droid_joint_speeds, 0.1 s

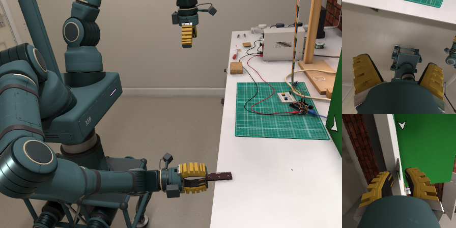R joints 60 84 30 109 -59 -64 46, 570 -221 755, 98 21 0, 0 0 100, 28. L joints -9 19 -2 113 -24 53 22, 488 179 1035, 0 0 -100, 0 -100 0, 87. Torso joints 93. Camera 666 -812 1324, -24 83 -50, 97 21 -11

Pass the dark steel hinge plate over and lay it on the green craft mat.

[-0.08, 0.02, 0.04, -0.12, 0.05, 0.06, 0.04, 0.70, -0.01, 0.00, 0.00, 0.00, 0.00, 0.00, 0.01, 0.00, 0.000]
